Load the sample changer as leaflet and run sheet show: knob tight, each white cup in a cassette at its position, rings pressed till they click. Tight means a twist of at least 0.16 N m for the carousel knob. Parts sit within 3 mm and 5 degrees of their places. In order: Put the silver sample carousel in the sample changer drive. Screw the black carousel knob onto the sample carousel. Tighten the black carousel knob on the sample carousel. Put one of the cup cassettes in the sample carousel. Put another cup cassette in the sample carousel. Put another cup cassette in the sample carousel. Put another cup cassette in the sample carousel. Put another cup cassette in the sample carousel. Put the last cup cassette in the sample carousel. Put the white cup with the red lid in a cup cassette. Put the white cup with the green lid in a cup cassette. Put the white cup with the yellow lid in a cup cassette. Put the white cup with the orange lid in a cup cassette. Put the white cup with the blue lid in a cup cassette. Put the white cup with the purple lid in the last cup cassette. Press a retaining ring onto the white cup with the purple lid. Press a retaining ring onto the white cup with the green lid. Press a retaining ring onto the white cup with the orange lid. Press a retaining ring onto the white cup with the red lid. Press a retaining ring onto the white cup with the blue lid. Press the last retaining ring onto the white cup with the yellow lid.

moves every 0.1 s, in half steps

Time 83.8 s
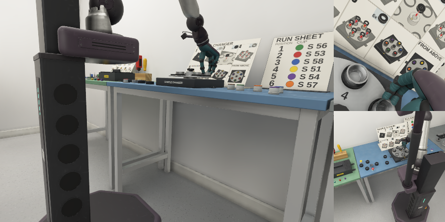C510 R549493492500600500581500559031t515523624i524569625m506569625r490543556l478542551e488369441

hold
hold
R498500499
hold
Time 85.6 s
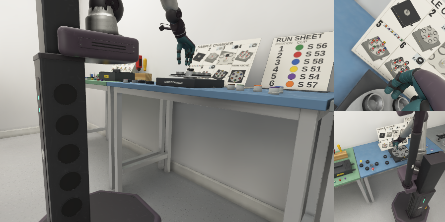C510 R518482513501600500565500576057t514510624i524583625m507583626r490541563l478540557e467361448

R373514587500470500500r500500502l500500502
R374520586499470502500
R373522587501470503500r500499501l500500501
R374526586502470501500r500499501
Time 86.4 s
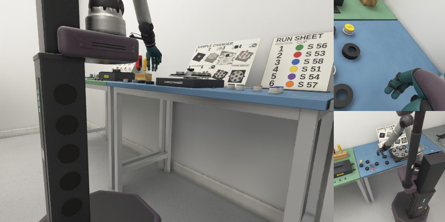C510 R473490544500600499533501594057t514510624i524583625m507583626r490540566l478540559e452366469

R381536582502472501500
R393538573502476501500
R409536561502482501500
R434530542502488501500
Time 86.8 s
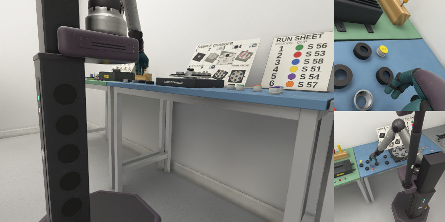C510 R454497558500600499518501598057t514510624i524583625m507583626r490540566l478540559e444373481

R458524526
R479514512
R491506503
hold
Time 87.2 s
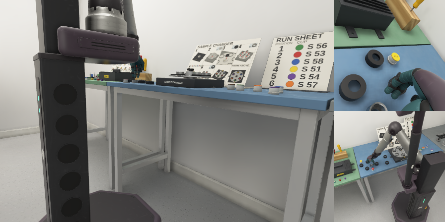C510 R448501561500600500515500599057t514510624i524583625m507583626r490540566l478540559e441376484

hold
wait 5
R501508496
R501520496
R501530498
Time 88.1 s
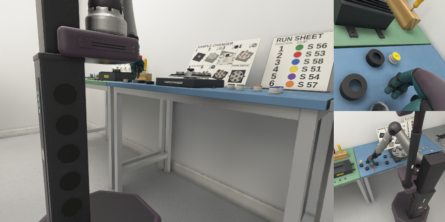C510 R448502561500600500515500599057t514510624i524583625m507583626r490540566l478540559e441377485

R501530498
R501520498
hold
hold
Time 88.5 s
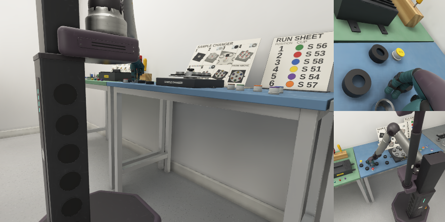C510 R448506561500600500515500599057t514510624i524583625m507583626r490540566l478540559e442379488

hold
R499500497t501506500i500494500m500494500
Rt501512500i500488500m500487500
R498500499t500512500i500488500m500487500
Rt500511500i500488500m500488500
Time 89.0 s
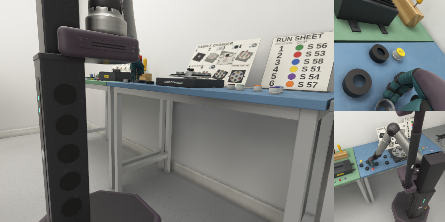C510 R448507561500600500515500599038t515520624i524573625m507572626r490540566l478540559e442379488

Rt500505500i500495500m500494500
Rt500499500i500499500m500498499
R501486496t501511497i499495498m499494497r500500499
R504470493t502523494i498490497m499489495r500500497l501500498
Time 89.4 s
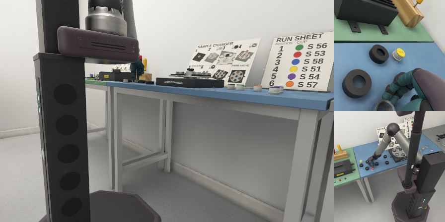C510 R448506562500600500515500599034t515519625i524569625m507569626r490540566l478540559e442379488

R517450480500502500500t503531490i498486496m499485494
R535438463500504500500r500500497l501501497
R563436436500510500500t502527492m500486495r500500497
R586438414500514500500t502529491i498485496m500484494l501500498
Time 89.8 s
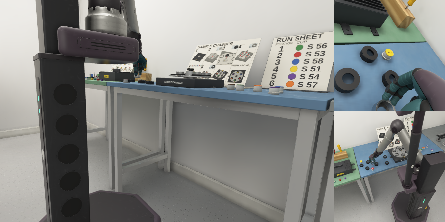C510 R454497556500600500518500598031t516522624i524568625m506569625r490540562l479540556e445372480

R600448398500516500500r500500497l500500498
R608456394500516500500i498486496l500500498
R608466392500518500500t502528492m499485495r500501497l500500498
R608472394498518499500t501527492i498487497r500501497l500501498
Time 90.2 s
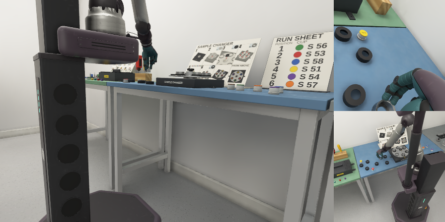C510 R472489539500600501528499596031t515522624i524568625m507569625r490540559l479540554e456364463

R599478400498516499500
R593480406500514500500t501525493i498488497m499486495r500501498l500501498
R588484410500514500500t502524494i499489497m499487495r500501499
R587488412500514500500t502523494
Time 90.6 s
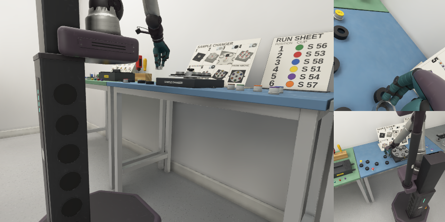C510 R489485522500600500537500593031t514522624i524568625m506569626r490542556l478541551e465361448

R586492414500514500500t502522494r499502499
R584496416500512500500i498490497m500488496
R580502421500510500500t502523494
R563508436500508500500t502524494i498489497m500487496
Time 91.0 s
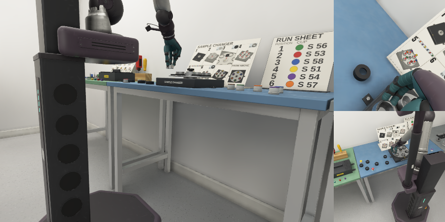C510 R504485508500600500543500590032t514522624i524568625m506569626r490543556l478542551e474362435

R541516458t502525493m500486495
R519516479
hold
hold
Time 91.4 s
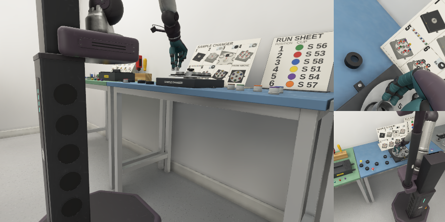C510 R510488503500600500545500589032t514522624i524568625m506569626r489543556l478542551e479363431

hold
R498508499
R498520499
R497524501
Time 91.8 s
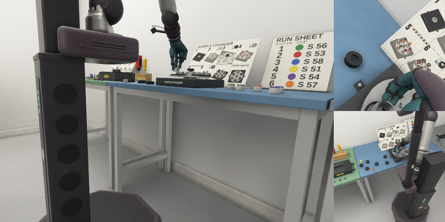C510 R510489503500600500545500589032t514522624i524568625m506569626r489543556l478542551e480364432

R500522500
R500516500
R499512497
R499510497
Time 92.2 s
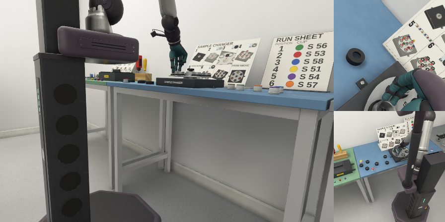C510 R510493503500600500545500589032t514521624i524568625m506569626r489543556l478542551e483365435

R499508497
hold
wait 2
Rt501513498i499494499m500493498
R499496497t500499500i500499500m500499500
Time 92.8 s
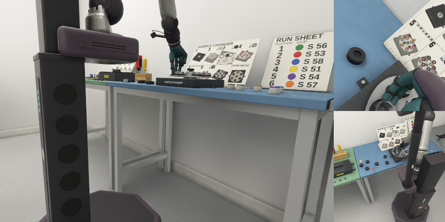C510 R510494503500600500545500589032t514521624i524568625m506569626r489543556l478542551e483366436

R499486497t500498500i500502500m500502500
R498474499t500496500i500504500m500504500
R488466505t500494500i500510500m500510500r500499502l500499501
R474468515t500495500m500508499r501496503l501497503
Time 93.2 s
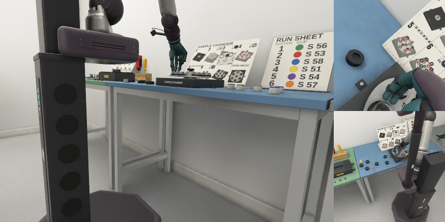C510 R509490503500600500545500589041t514517624i524573626m506574626r490543556l478541551e480364434

R448478532t501499500i500505500m500505499r500499505l501498505
R426486548500498500500r500499504
R410496557500496500500m500499500r500501505l500500502
R403500559r500499505l500500502
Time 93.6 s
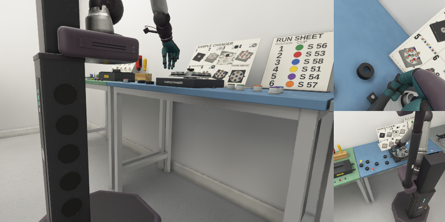C510 R498487511500600500544500590047t515515624i524578626m506578625r490541562l479539556e470361442

R400506562500496500500e439498566
R397508566500496500500r500500502e444502564
R392512568500496500500r500500501l501500502e451506562
R387514571500496500500e447510567
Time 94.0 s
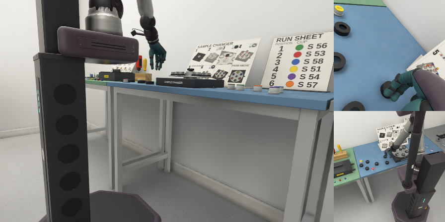C510 R480489522500600500542500591047t515516624i524578626m506577625r490540565l478539558e459361453

R380518573500496500500e440516569
R377520576500496500500l500500501
R375524575500496500500
R377526576502496501500
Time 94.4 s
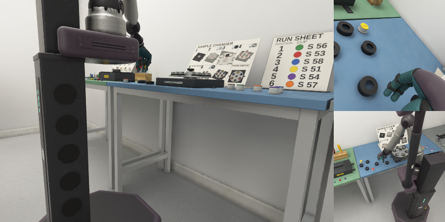C510 R459493536500600499540500592047t515516624i524578626m506577625r490540566l479539559e448364466

R384528572502496501500
R398528562500496500500
R416526551
R441524534
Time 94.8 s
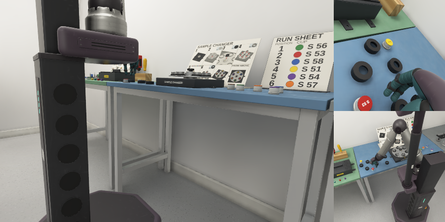C510 R440498547501600499538500593047t515516624i524578626m506577625r490540566l479539559e438370476

R464520520502498501500
R484512510
hold
hold
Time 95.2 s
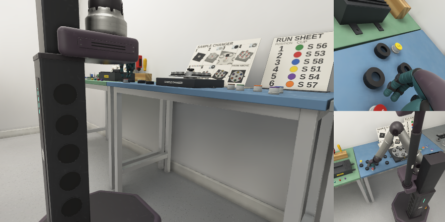C510 R436501550500600500537500593047t515516624i524578626m506577625r490540566l479539559e436373480

hold
R501506498
R501514498
R501520498
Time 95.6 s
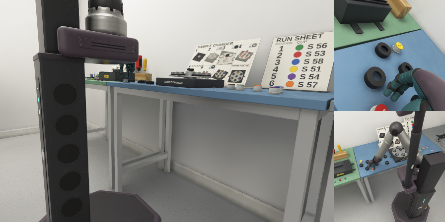C510 R436502550500600500537500593047t515516624i524578626m506577625r490540566l479539559e436373481

R501520498
R501514496
hold
hold
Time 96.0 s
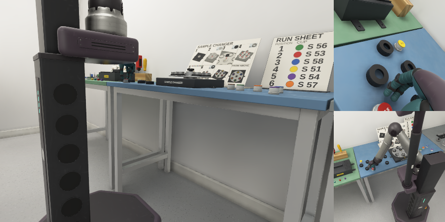C510 R436505550500600500537500593047t515516624i524578626m506577625r490540566l479539559e436375483

hold
R499502497t500506500i500493500m500494500
Rt500512500i500487500m500488500
Rt500512500i500487500m500488500
R501500498t500511500i500493500m500493500
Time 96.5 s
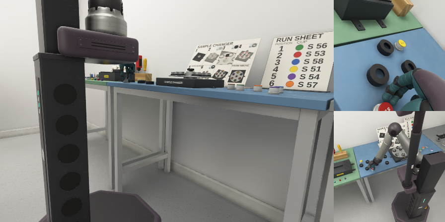C510 R435505550500600500537500593027t515525624i524567626m506567625r490540566l479539559e436375483

Rt500503500i500495500m500495500
R501496498t500504499i499496499m500497499
R501486498t501514495i498491497m499492497r500500498l500501498
R504470495t502524492i498488496m499490495r500500497l501500497
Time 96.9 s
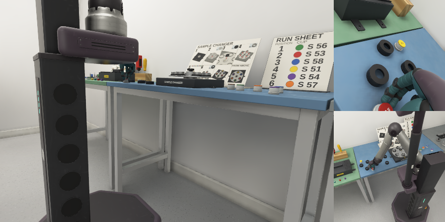C510 R436505550500600500537500593022t515527624i524563626m506565625r490540566l478539559e436375483

R518448485500502500500t502521493i499490497m500491496l501501497
R534432471500504500500t502521493i499488496m500490496r500500497l501501498
R563430449500506500500t502520494r500500497l501501498
R590434430500510500500i498489497l500500498
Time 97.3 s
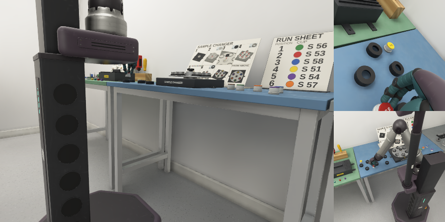C510 R441494546500600500539500592020t515528624i525563625m506564625r490540562l479540555e438368473

R608446417500512500500t502519494r500500497l500500498
R615454411500512500500t502518495i498490497m500491497l500500498
R618464408499512502500t502517495m500492497r500501497l500501498
R620470406500514500500t502516495i498491497l500501498
